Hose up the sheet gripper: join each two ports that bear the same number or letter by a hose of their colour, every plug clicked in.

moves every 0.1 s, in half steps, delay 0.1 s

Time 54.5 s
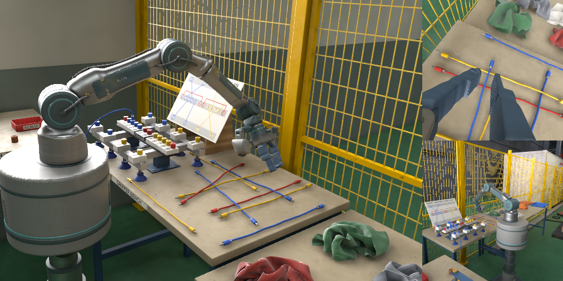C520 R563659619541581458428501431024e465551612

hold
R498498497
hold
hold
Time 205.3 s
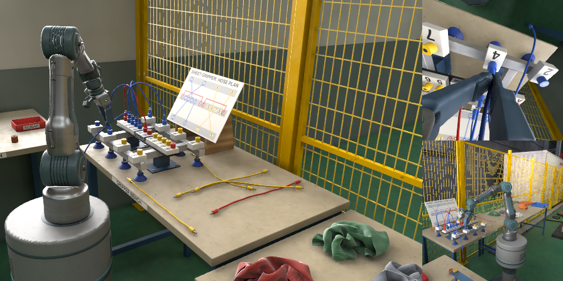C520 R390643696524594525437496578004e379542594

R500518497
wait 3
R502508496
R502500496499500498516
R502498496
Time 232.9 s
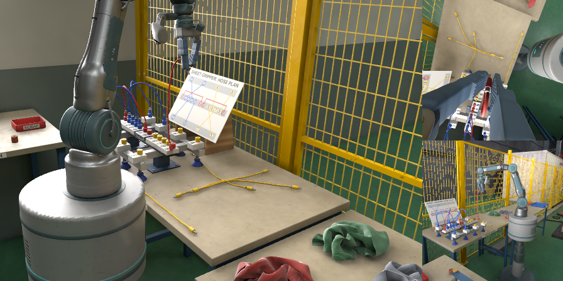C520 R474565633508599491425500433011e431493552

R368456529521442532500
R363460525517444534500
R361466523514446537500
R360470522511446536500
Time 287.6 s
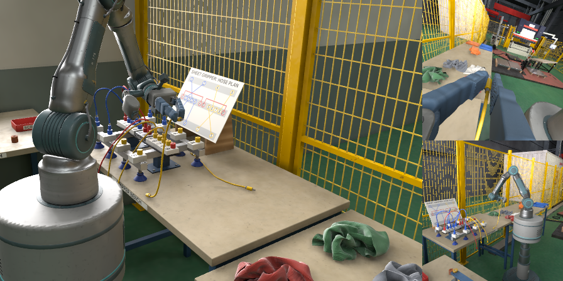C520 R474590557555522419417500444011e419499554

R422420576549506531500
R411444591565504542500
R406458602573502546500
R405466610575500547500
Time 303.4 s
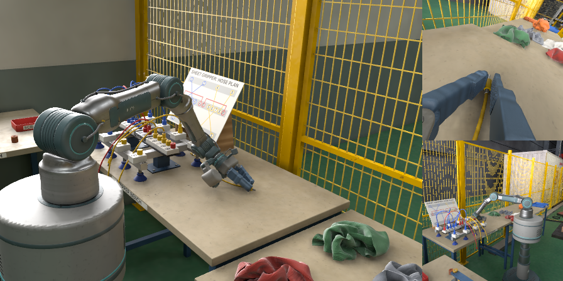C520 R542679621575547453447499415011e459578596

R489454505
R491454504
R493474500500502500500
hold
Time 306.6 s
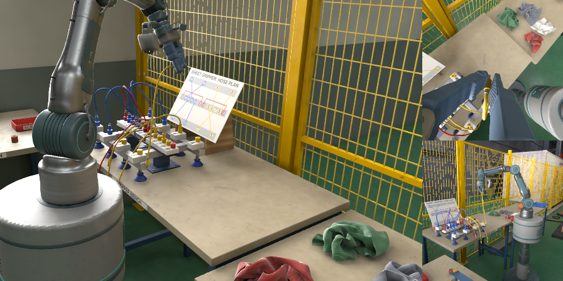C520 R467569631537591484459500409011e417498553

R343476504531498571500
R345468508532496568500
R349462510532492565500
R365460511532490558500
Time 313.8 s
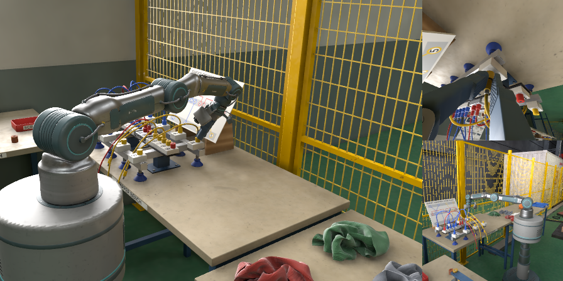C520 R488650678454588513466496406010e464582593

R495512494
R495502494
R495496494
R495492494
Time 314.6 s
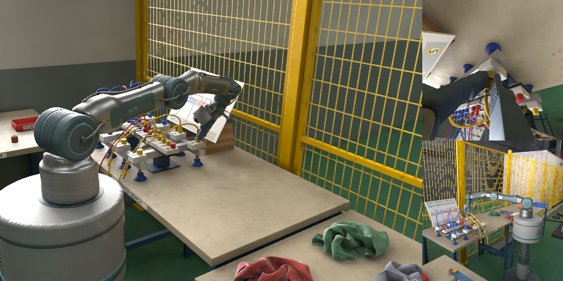C520 R488649678455589511466495406010e463578593

hold
hold
hold
hold
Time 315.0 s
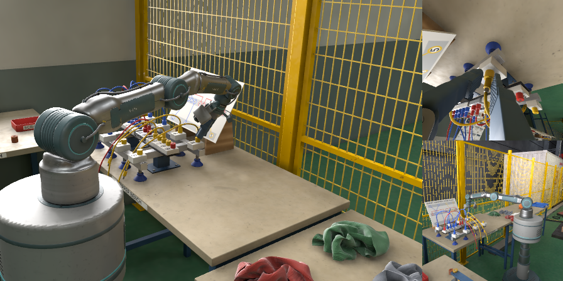C520 R488648678455588511466495406020e463579593

hold
hold
R496498491
R504486485502500499504
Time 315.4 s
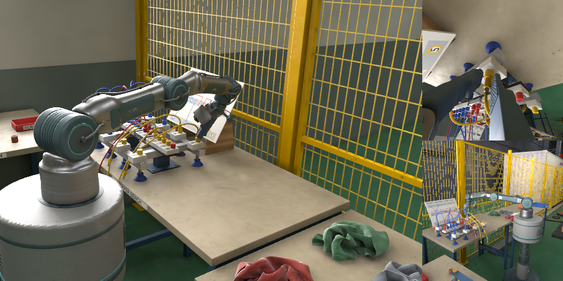C520 R488649678454588511466495406020e463579593

R520464480
R532436472492512499500
R531416461475534496500
R508410457460556492500
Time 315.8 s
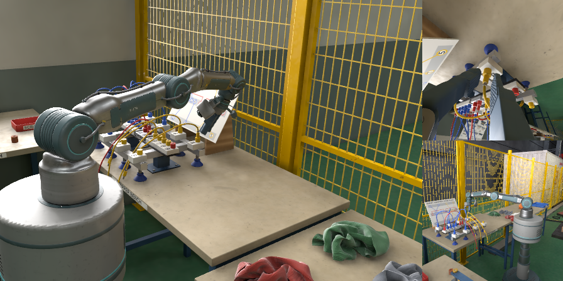C520 R492643676455589511464494407024e465577591

R474418457451568491500
R443442465450576492500
R423460474451580491500
R409474477456584487500
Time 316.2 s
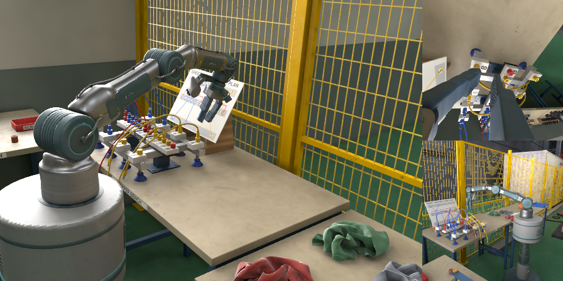C520 R488627668464593500423470444024e460556589

R399482476460584485500
R390490473466586483500
R387500473469586481500
R382508469474586477500
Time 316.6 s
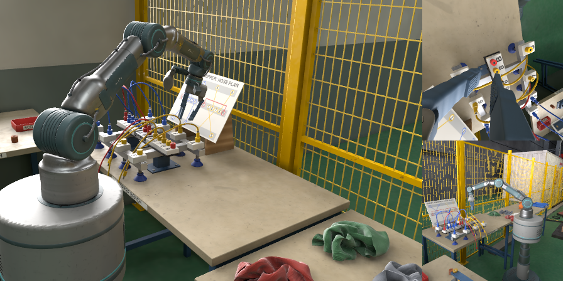C520 R467625663473596494404473506024e446536586

R382512469479584474500
R382514466486582473500
R382516466493578473500
R384518465499574474500
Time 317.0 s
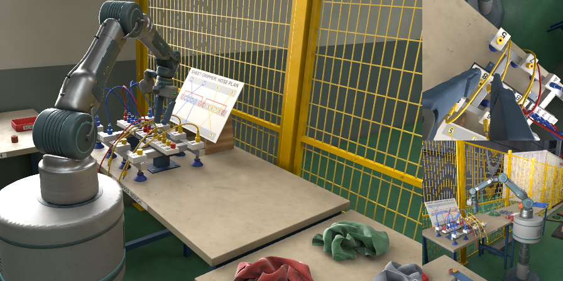C520 R444628657487599493421494561024e429521582

R388516467504568475500
R403514471508558480500
R422510477509544486500
R450506485507528493500
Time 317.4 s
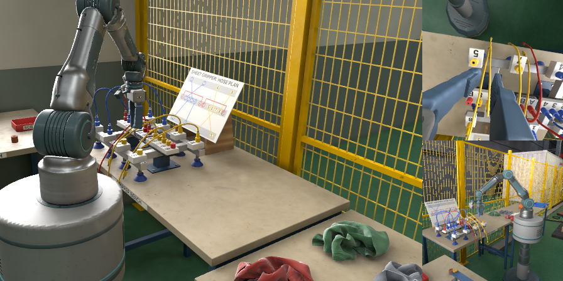C520 R424631652500600498451502587024e414511575

R477500492
hold
hold
hold
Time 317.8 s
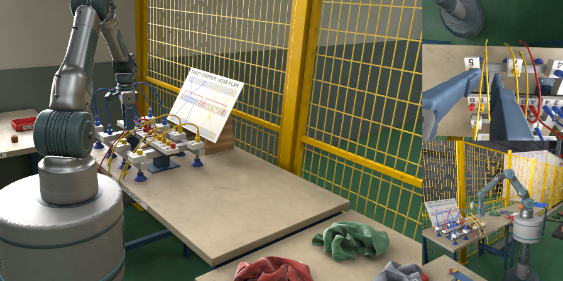C520 R418632650503600501463500593024e410509573

R498496497502500499500
hold
R489510485502498499500
R475532469502496499500
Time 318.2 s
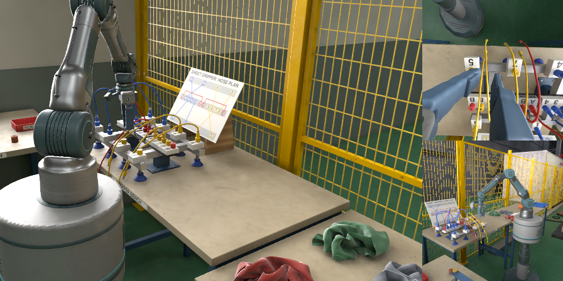C520 R418632650503600502463500593024e410509573

R458558452503492498500
R447578440506486495500
R452598441508478494500
R468612452509470491500
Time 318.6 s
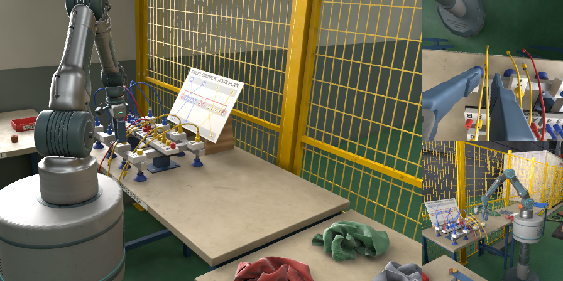C520 R410645640506600505456498590024e406509573

R490612473507472493500
R506598495505480496500
R519572509503490500500
R522548514
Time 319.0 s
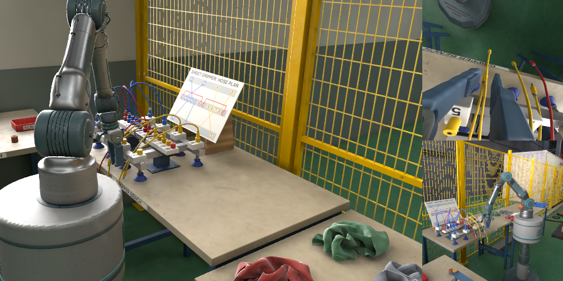C520 R408665636508599510442497581024e404518583

R514526509
R507510503
hold
hold
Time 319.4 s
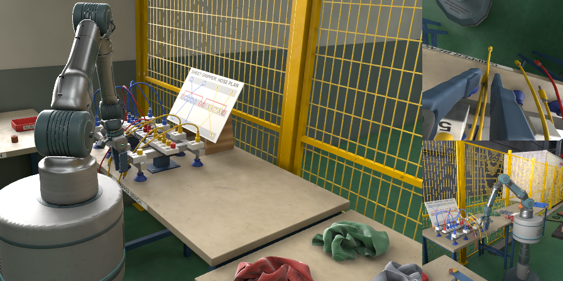C520 R411672638507599510441496580024e406523588

hold
R499498498
hold
R500498500
R501498502
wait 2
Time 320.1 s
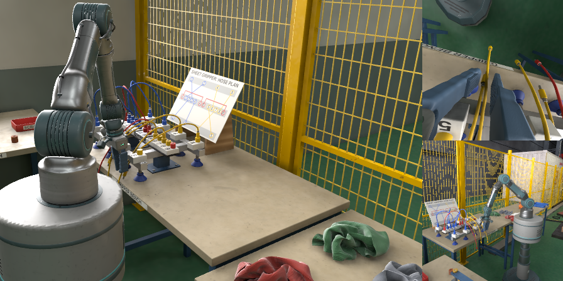C520 R411672639508599510441496580024e406523588

hold
R502506496
R505514496497500500500
R506520495494500502500
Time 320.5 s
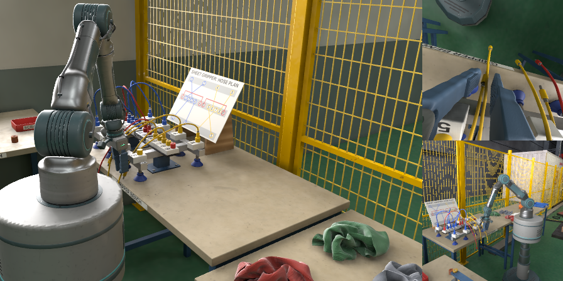C520 R412673638508599510441496580024e406524589

R506518495495500504495
R505510494
R503502493
R501496494
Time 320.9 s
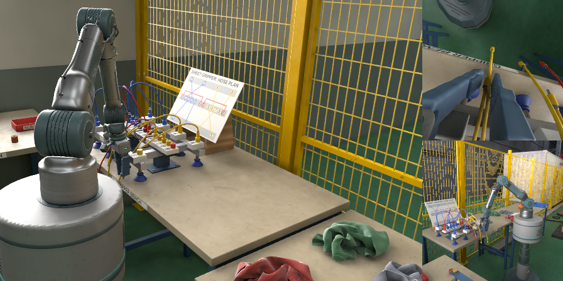C520 R413677638506600507441498581019e408527591

hold
R500498497
R500498497500500500481
hold
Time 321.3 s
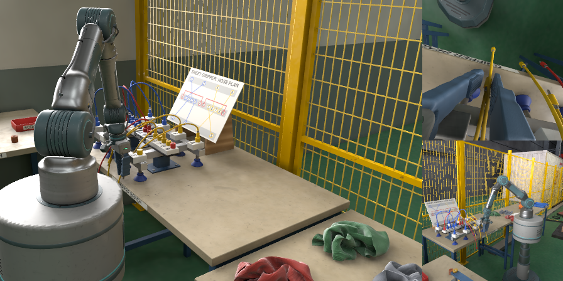C520 R413677638506600507441498580019e408527591

hold
hold
hold
hold
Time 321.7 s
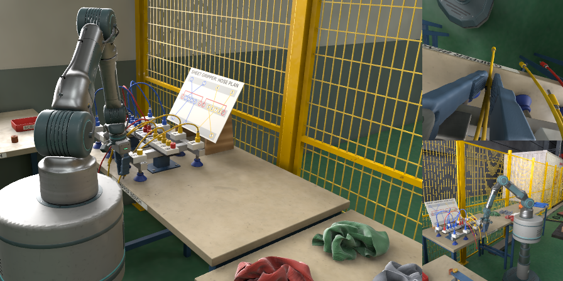C520 R413677638506600507441498580012e408527591

hold
hold
hold
R496464495500502500500
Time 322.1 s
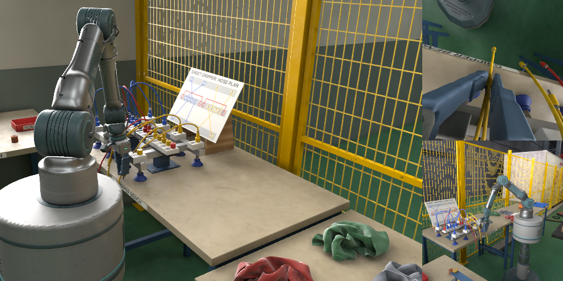C520 R413677638506600507441498580011e408527591

R495428494500504500500
R491388484504512502500
R490372475509518506500
R497366490530520508500
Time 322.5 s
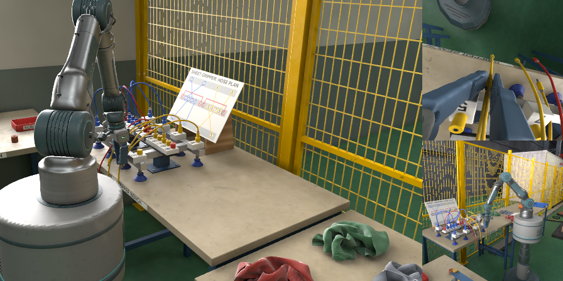C520 R413665637506599508444497583011e407518583

R512378516552516507500
R531402547571508503500
R547424565578502496500
R575440574562496490500
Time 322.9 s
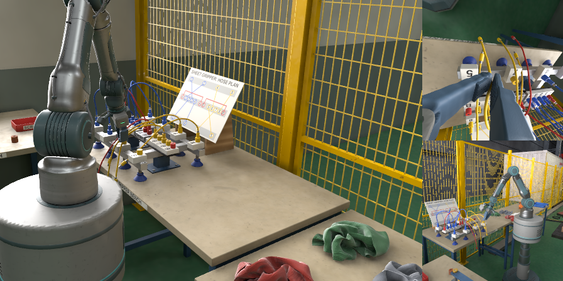C520 R416639641504589545454462580004e409502562

R597446573537492486500
R586466551506492484500
R559486524484494484500
R537498508472496485500
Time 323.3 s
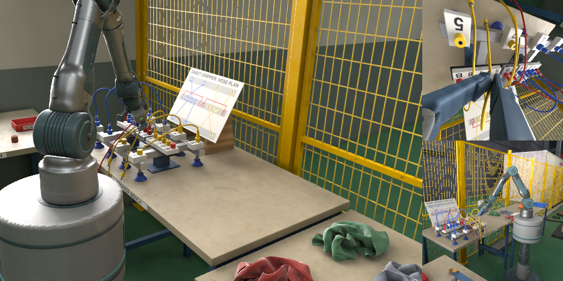C520 R431631653507577563447449568004e415502561

R538498505469498485500
R558502515462498478500
R587506531452496468500
R588520547459496468500
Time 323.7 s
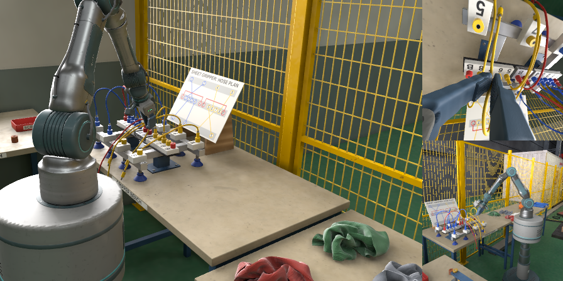C520 R441632657517589542439476576004e416504564

R569534554478496476500
R540542542493498487500
R524540522
R510528507
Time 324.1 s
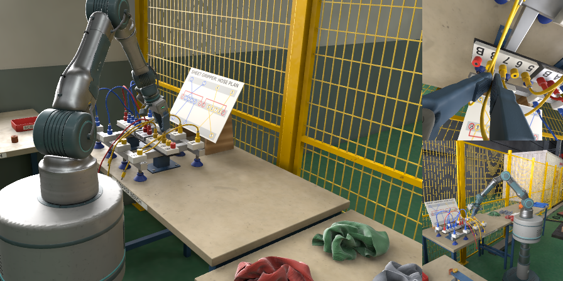C520 R453638666529592528436497576003e420515578

hold
hold
hold
hold
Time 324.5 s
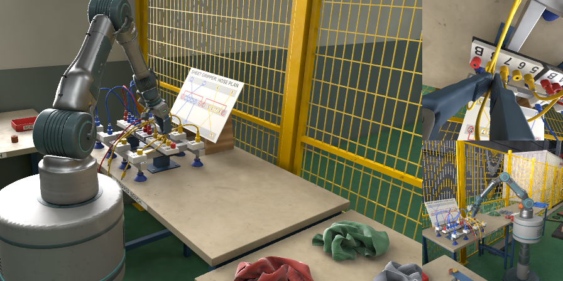C520 R455642668529591529435497576003e421518581

hold
hold
hold
hold
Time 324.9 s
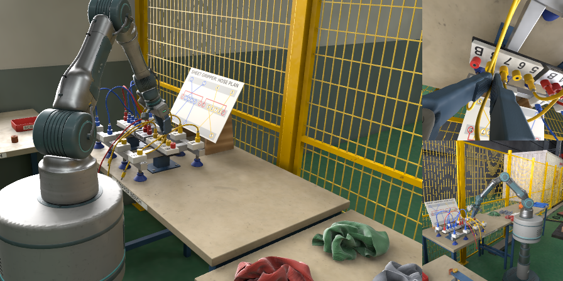C520 R455642668529591529435497576003e421518581

hold
hold
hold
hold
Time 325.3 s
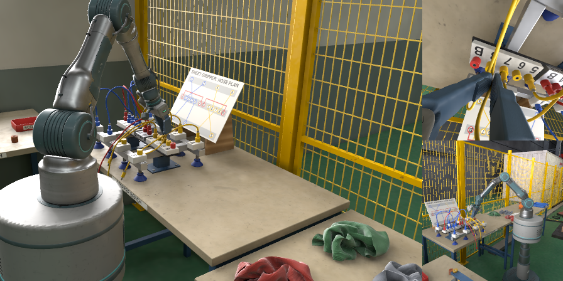C520 R455642668529591529435497576003e421518581

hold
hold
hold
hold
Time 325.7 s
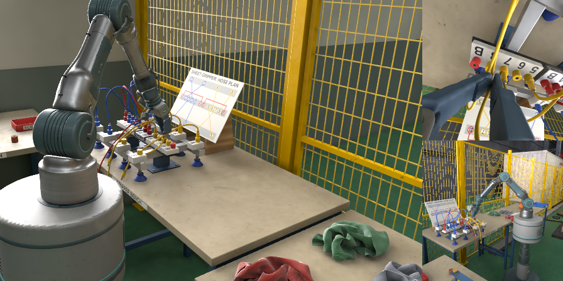C520 R455642668529591529435497576003e421518581

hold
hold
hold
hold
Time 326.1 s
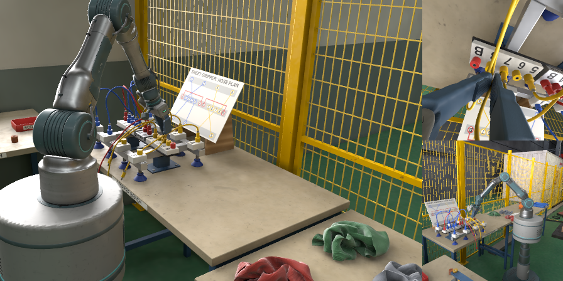C520 R455642668529591529435497576003e421518581

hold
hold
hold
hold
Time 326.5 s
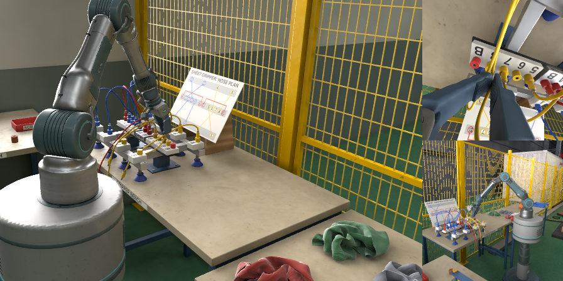C520 R455642668529591529435497576003e421518581

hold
R482478498498500501500
R460456499496502505500
R433436496493502507500
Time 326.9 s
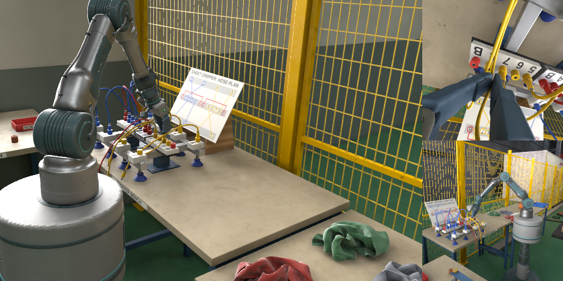C520 R454641668529591528435497576003e420517581

R420434491491502511500
R408444482489502513500
R401458472489502513500
R398480460489502513500
